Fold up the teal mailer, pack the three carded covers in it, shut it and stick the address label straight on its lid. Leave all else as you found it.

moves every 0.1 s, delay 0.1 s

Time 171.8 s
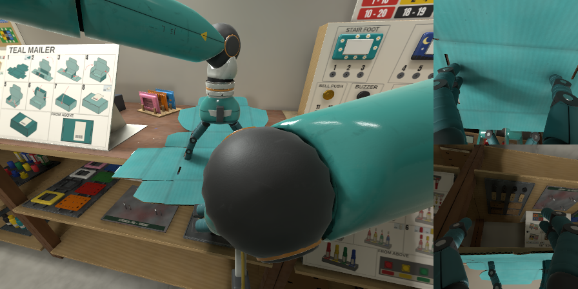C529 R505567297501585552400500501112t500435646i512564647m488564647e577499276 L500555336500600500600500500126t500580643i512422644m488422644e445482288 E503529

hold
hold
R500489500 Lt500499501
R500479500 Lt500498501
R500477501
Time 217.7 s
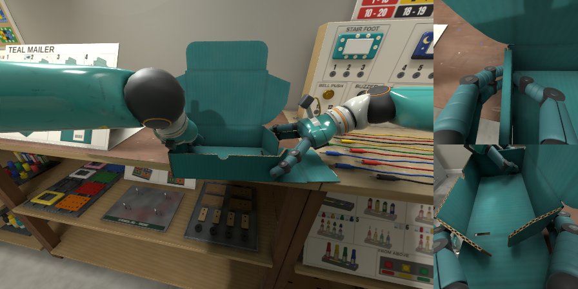C529 R525549332413549505506501600126t500410636i512575646m488574647e602508259 L476551344492564576598518495004t500517643i512495646m488498645e410502277 E503529

L501508498509503511500e529458521
L501510498508504506500t500488496i500520489m500513494e527466515
L499510499506503502500i500522488e520476509
L497509499t500487495i500518491m500513494e510490504
Lt500487494
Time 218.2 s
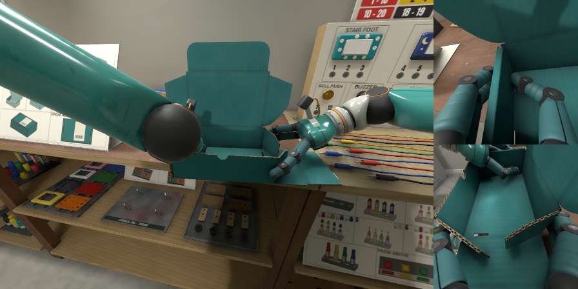C529 R525549332413548505506501600126t500409636i512574646m488574647e601508259 L476552344486551585594533495004t500516643i512492647m488498645e423480287 E503529

hold
hold
R504497497501501499500t500504503 L497506499500501501500
R509496491501502497500t500503502i500504497m500505497e518492490 L497503500497500500500
R512496490501502494500i500510494m500510494e520487490 L496501500496500497500
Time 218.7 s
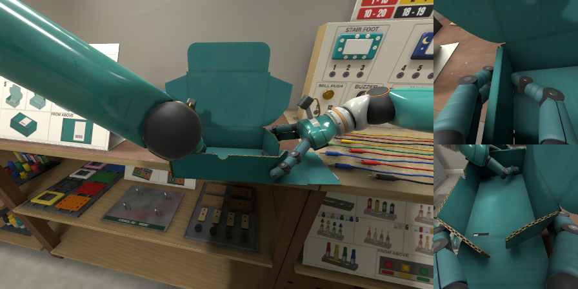C529 R526549331413549505507501600126t500411636i512574646m488574647e603508258 L476552344485554583594533495004t500516642i512492647m488497645e424478288 E503529

R512496493500502492500i500513493m500512493e517485494 L496500500497501495500
R512496494499503490500m500509494e515482495 L495500500498503496500i500516491
R512496493499503489500t500499500e515480495 L495500501500504499500
R511495492499503489500 L495501501501504500500i500514492
R509499491498503490500i500501499 L497502500500503500500
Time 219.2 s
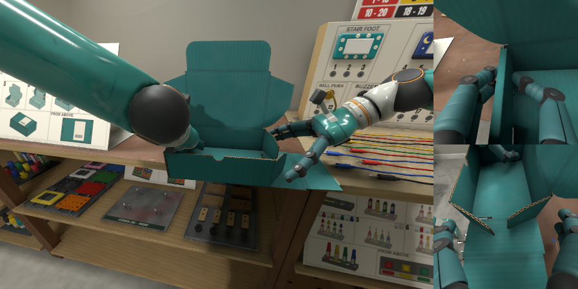C529 R533547326422562510512499599126t500412637i512586639m488586639e612499254 L475551344491559580596527491004t500517643i512494646m488498645e419476287 E503529

R505498495499502493500
hold
hold
hold
hold
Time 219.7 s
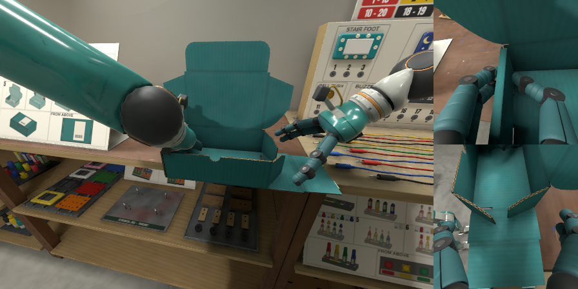C529 R535547324429569511515499599126t500411638i512587638m488587638e615494254 L474552344493559580596527489004t500517643i512494646m488498645e418475286 E503529

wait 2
R499501499499500500500
hold
Lt500485494i500513494m500513493
hold
R500501500500500499500t500507504i500495503m500497502
R500500500499500495500t500515508i500487508m500489507 Lt500488495i500512494m500511494
R500500499499500491500m500489507 Lt500492497i500508496m500508496
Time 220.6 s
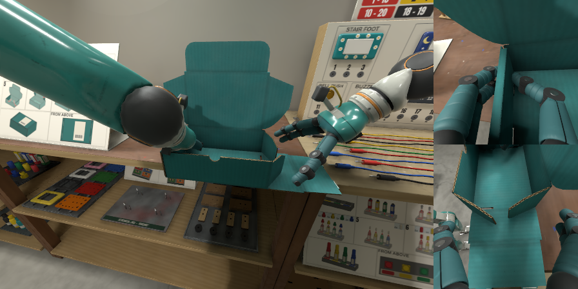C529 R535547324429570511515500599126t500413638i512587639m488586639e615494254 L474552344493559580596527489004t500517643i512493647m488498645e418475286 E503529

R500499499498500488500t500510504i500488505m500489506
R501500499497500487500t500506501i500488502m500489503 Lt500491497
R500500499498500488500t500504501i500489501m500490502
R500501498498500488500t500503500i500488500m500487500
R499500499498500490500t500504500i500488500m500488500
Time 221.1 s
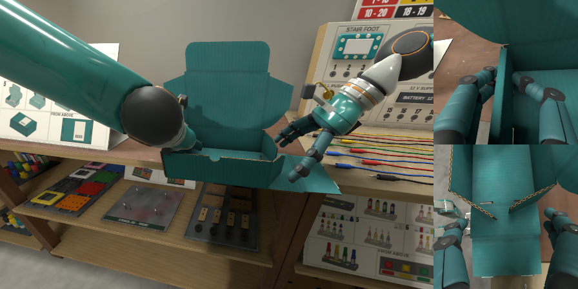C529 R536547323445583509515500599122t500429646i512567647m488569647e613487259 L474552344493559580596527489005t500517643i512493647m488498645e418475286 E503529

R498500500498500492500t500510500i500489500m500489500
R498500500498500493500t500510500i500488500m500488500 Lt500489496i500510496m500510495
R498500500499500493500t500509500i500489500m500488500
R499500500499500493500t500508500i500495500m500495500 Lt500488496m500511495
R499500500499500493500t500508500i500496500m500495500 Lt500489496m500510495
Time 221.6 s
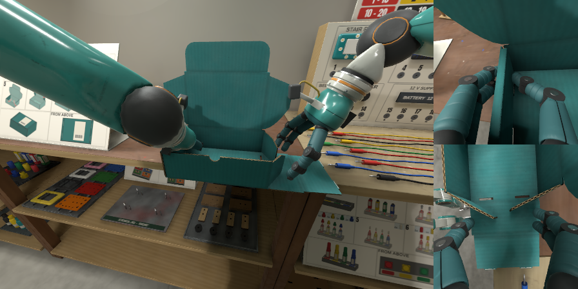C529 R535548323459591507515500599091t500441646i512549647m488550647e609483264 L474552344493559580596527489004t500517643i512493647m488498645e418475286 E503529

R498500500499500493500t500509500 Lt500488496m500511495
R497500500499499493500t500504500i500499500m500499500 Lt500490496
R495500501499499494500t500505500i500493500m500493500
R492500502499500496500t500501500i500499500m500499500 Lt500487495i500511495m500512494
R491501502499500497500t500501500m500499500 Lt500489496i500510496
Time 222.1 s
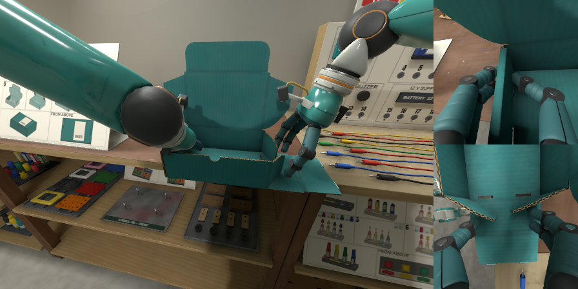C529 R534548323470595505515499599077t500450646i512544647m488545647e604481268 L474552344493559580596527489004t500517643i512493647m488498645e418475286 E503529

R489502502499500497500t500511499i500494499m500493499e488496509 Lt500487495i500511495
R481502503499500496500t500503500i500502500m500501500 Lt500485494i500513495m500514493
R473502504499500496500 Lt500483493i500514494m500515492
R469501505499500496500i500505501 Lm500516492
R469501505500500496500t500497499i500504500 L501501500500501500500i500515493
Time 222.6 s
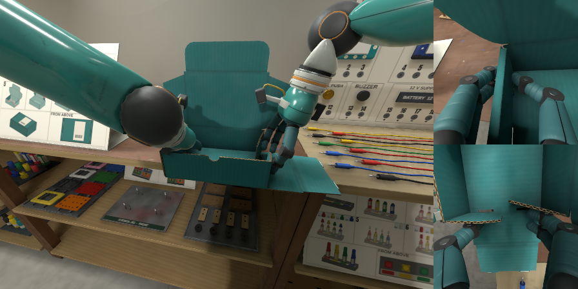C529 R526549325477597503515500599069t500456646i512543647m488543647e595480274 L474551344493559580596527489004t500516643i512493647m488497645e417475287 E503529

R469500505500500497500 Lm500517491
R471499504499500497500
R480497504t500498500i500504500
R492493502
R501480501i500505499
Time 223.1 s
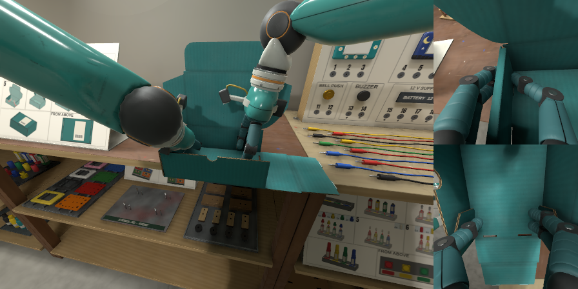C529 R512548326483599502515500599072t500454645i512543647m488544647e581480280 L474552344493559581596527489004t500516643i512493648m488497646e417475286 E503529

R507467500e509480499
R511463498i500502499e512476497
R510464498i500499500
R506477499t500501500i500498500
hold
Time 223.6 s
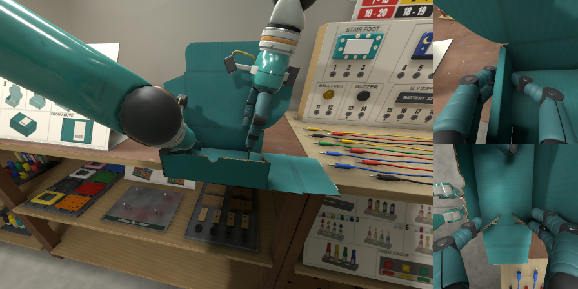C529 R516533326483599503515500599076t500453645i512547646m488544647e585471279 L474552344493559581596527488004t500516643i512493648m488497646e417475286 E503529

Ri500498500
hold
hold
hold
hold
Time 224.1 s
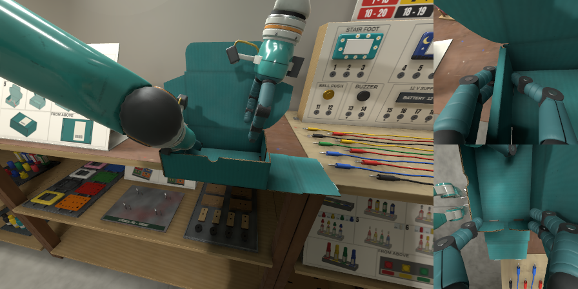C529 R516531326483599502515500599074t500454645i512545646m488544647e586470279 L474552344493559581596527488004t500516643i512493648m488497646e417475286 E503529

R511499493504511500500t500504500i500495500m500496500 L500499500499500498500t500488495i500511495m500513493
R521499485508522501500t500512500i500487500m500488500 L500498500498500496500t500496499i500504499m500505498
R526500481509526502500t500512500m500488500 L500496500494499491500t500501500i500499500m500499500
R524502481508526503500t500512500i500488500m500488500 L499492499491498487500t500502500i500498500m500498500
R523504482508526504500t500503500i500497500m500497500 L498483496490498486500t500502500i500496500m500497500
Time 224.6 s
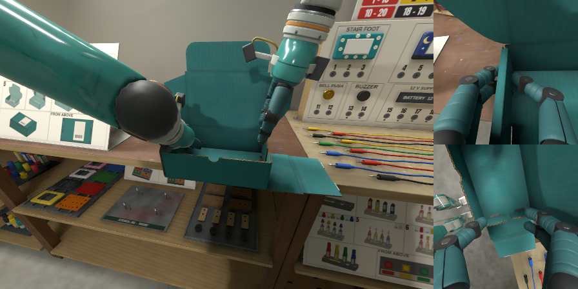C529 R523531321484597516540492591055t500463645i512535646m488536647e597468273 L474551344497563578597520488006t500517644i512493648m488496646e414474286 E503529

R522507482508526505500t500512497i500490498m500490498 L499473491490499487500t500503500i500495500m500497500
R522508482509526506500t500502500i500499500m500498500 L501460488492500489500t500508501i500488500m500485500e479468491
R522510482509525507500t500511498i500492499m500491498 L504455487493502492500t500509501i500490499
R521512482509524509500t500498501i500502501m500501500 L516466489488510495500t500505501m500490500
R520513483510524510500i500501501m500501501 L529482491484520497500t500500501
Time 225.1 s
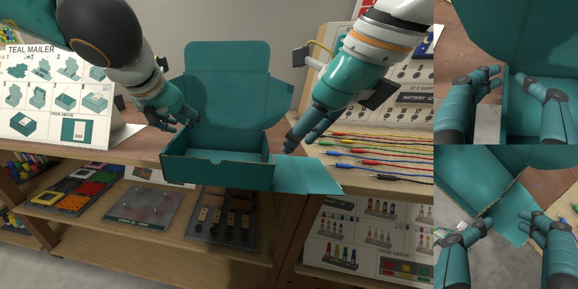C529 R535534312486591539578486561036t500473644i512527646m488527646e613470262 L475535339511574567599496488025t500525644i512483647m488484646e403461281 E503529

R519516483510524511500e518517478 L536495492483525496500t500496501i500499500
R518518483509523511500t500498501e517525476 L537504492484526495500t500494500
R517518484509520511500e515535472 L535512493486525494500
R515518485509519511500e514545467 L533518494488524494500
R513518486509517511500e510554461 L523524495491517495500t500499500
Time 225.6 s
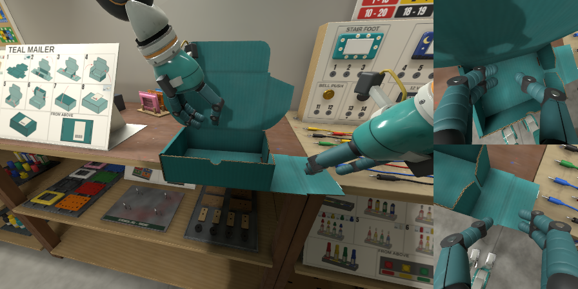C529 R545542303489580559598498521040t500471645i512528647m488528647e623483248 L494533333539586533585480451025t500522645i512480647m488480646e409456283 E503529

R511517487508515511500e505560454 L511526497496508497500
R511517488508513510500e500558449 L502527498
R511519487508513511500e494557442 L499525499
R511523486509514513500e487557432 L499522499
R511522487508514512500e482548433 L500519500
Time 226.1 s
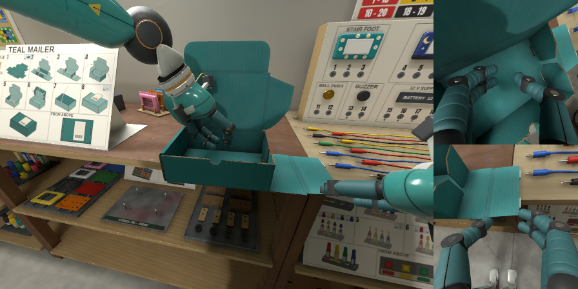C529 R551550297491568573598519495040t500471646i512528647m488528647e625512223 L500546332548586519575471441024t500521645i512480647m488480646e413467285 E503529

R508513491e486527458 L500515500
R502504497502503502500e495509486 L500511500
Re499502498
R499501500500500500500
R500500500 Lm500497503
